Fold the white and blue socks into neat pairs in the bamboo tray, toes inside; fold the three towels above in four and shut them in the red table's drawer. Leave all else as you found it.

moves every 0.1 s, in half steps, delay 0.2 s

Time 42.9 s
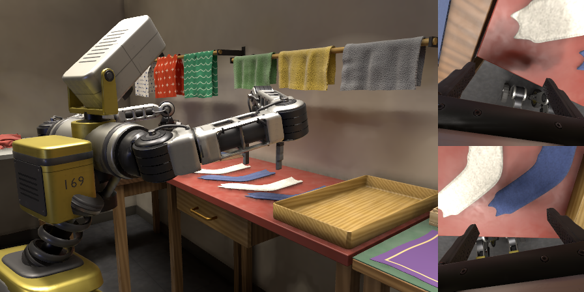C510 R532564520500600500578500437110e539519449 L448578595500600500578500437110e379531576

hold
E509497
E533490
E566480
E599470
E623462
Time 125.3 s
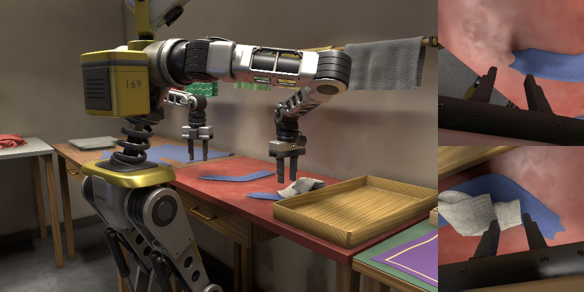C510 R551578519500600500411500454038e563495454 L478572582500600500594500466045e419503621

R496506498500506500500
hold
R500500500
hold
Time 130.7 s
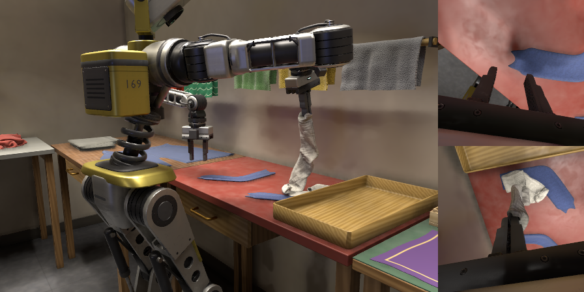C510 R568523527519597517427525437002e561479447 L478572582500600500594500466045e419503621

R494426495507492493500
R494432495505492492500
R496458498502494496500
hold
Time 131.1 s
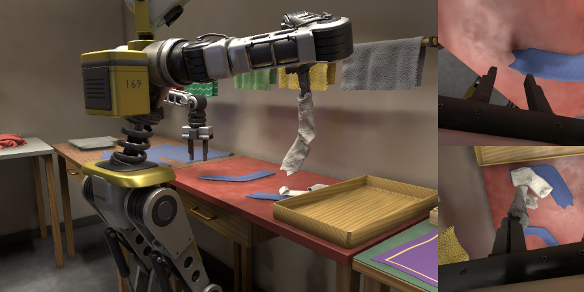C510 R567505526523594523433533433002e560476445 L478572582500600500594500466045e419503621

R502500502
hold
hold
hold
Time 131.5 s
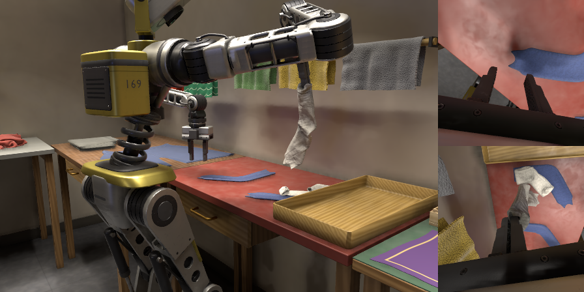C510 R567502526523594524435534432002e560475446 L478572582500600500594500466045e419503621

hold
hold
hold
hold
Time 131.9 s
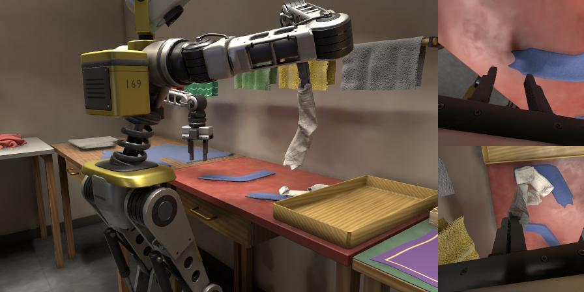C510 R567502527523594524435534432002e560475446 L478572582500600500594500466045e419503621

hold
hold
hold
hold
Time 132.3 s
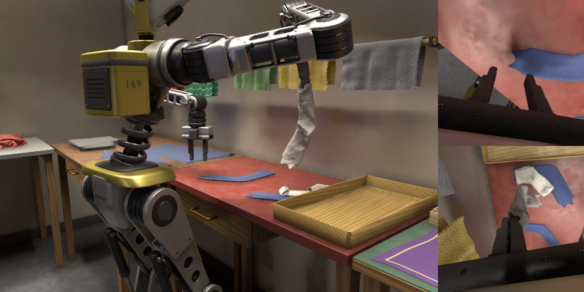C510 R567502527523594524435534432002e560475446 L478572582500600500594500466045e419503621

hold
hold
hold
hold
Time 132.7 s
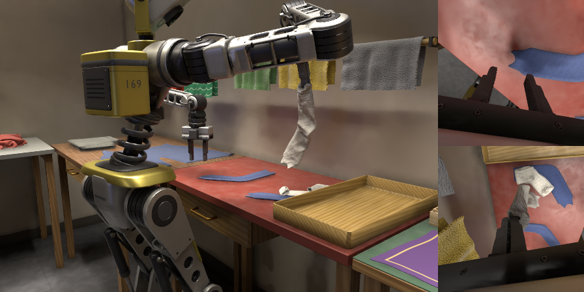C510 R567502527523594524435534432002e560475446 L478572582500600500594500466045e419503621

hold
R506498477
R512498455
R516498443
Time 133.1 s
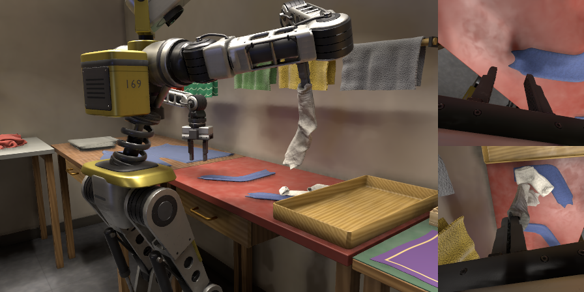C510 R567502526523594524435534432002e559476444 L478572582500600500594500466045e419503621

R515498445
R515498447
R513498447
R513498445
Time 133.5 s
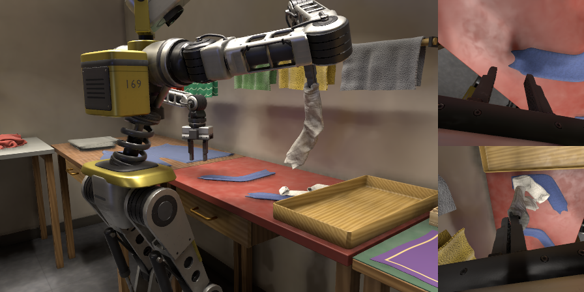C510 R570501515523594524435534432002e554479434 L478572582500600500594500466045e419503621

R515498445
R515498447
R515498447
R515498447
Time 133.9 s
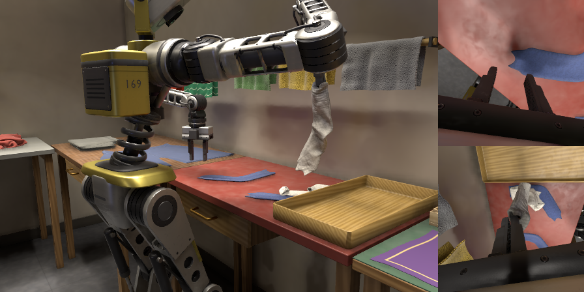C510 R574501503523594524435534432002e548483426 L478572582500600500594500466045e419503621

R515500447
R511502453e472520475
R506506460e476524480
R503506466
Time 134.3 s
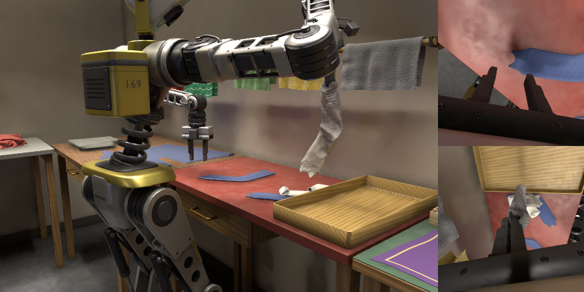C510 R577501492523594524435534432002e542486419 L478572582500600500594500466045e419503621

R501506466
R502508464
R502508464
R504506464
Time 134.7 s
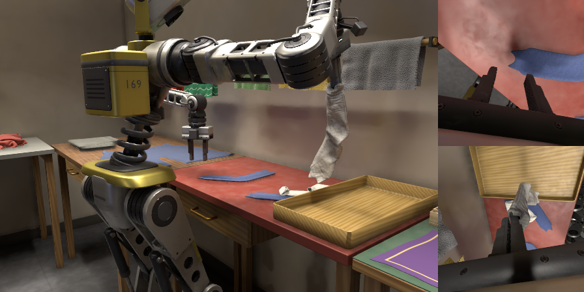C510 R577502484523594524435534432002e538490415 L478572582500600500594500466045e419503621

R504506464
R504508464
R501510466
R500516476
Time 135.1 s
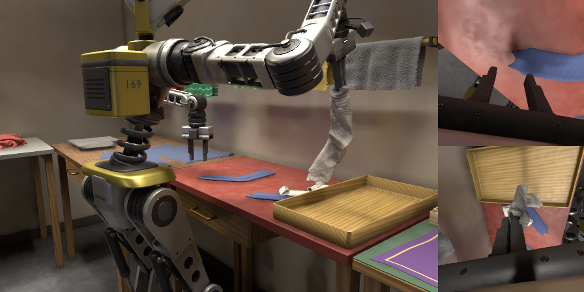C510 R578504476524594524435534432002e532493412 L478572582500600500594500466045e419503621

R499524488
R499528492
R499526494
R498516496
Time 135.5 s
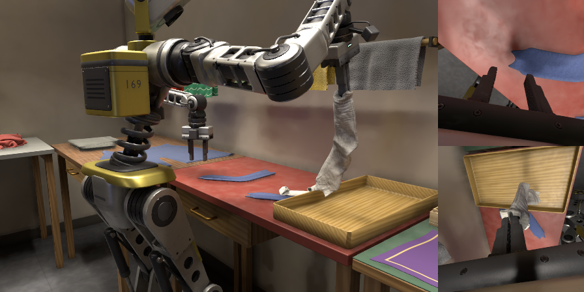C510 R578508472523594524435534432002e528494409 L478572582500600500594500466045e419503621

R500506498
hold
hold
hold
